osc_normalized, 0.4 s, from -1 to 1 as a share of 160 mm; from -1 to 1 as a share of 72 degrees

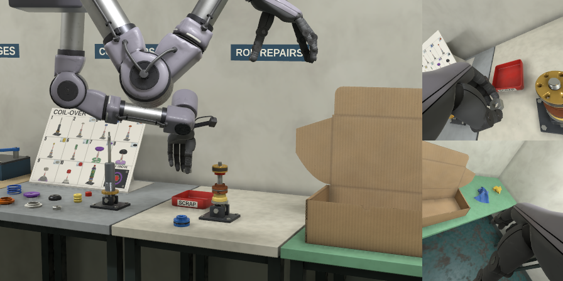R 479 -199 1263, 0 0 -100, 100 0 0, 96, tips 15 -12 123, 26 105 124, 5 106 125, -16 106 122, -40 102 103. L 323 366 925, -1 0 -100, 0 -100 0, 16, tips 15 -31 123, 22 -64 126, 5 -61 124, -12 -57 122, -30 -58 109. Base. Camera 182 -1601 1286, 11 98 -14, 99 -11 0

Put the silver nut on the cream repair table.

[0.000, 0.000, 0.000, 0.000, 0.000, 0.000, -1.00, 0.000, 0.000, 0.000, 0.000, 0.000, 0.000, 0.000, 0.000, 0.000, 0.000, 0.000, 0.000, 0.000, 0.000, 0.000, -0.309, 0.103, -0.436, 0.003, -0.002, -0.477, 0.97, 0.000, 0.000, 0.000, 0.000, 0.000, 0.000, 0.000, 0.000, 0.000, 0.000, 0.000, 0.000, 0.000, 0.000, 0.000, 0.000, 0.000, 0.000]
